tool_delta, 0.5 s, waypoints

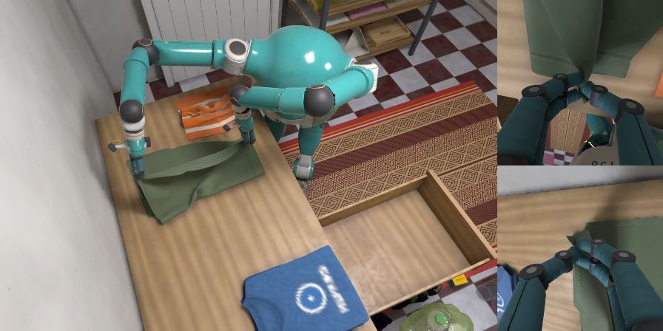R -395 1080 608, -10 91 -40, -42 32 85, 0, tips 0 -6 145, 12 4 147, -12 1 146. L -36 1197 813, 7 99 -12, -45 14 88, 0, tips 0 9 145, 12 -4 146, -12 -5 145. Base. Camera 2103, -2 86 50, 100 2 0

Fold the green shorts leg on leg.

R506469447529500508500t500524485i500478488m500482490 L502494484510500500500t500476485i500518491m500516492 B500500500
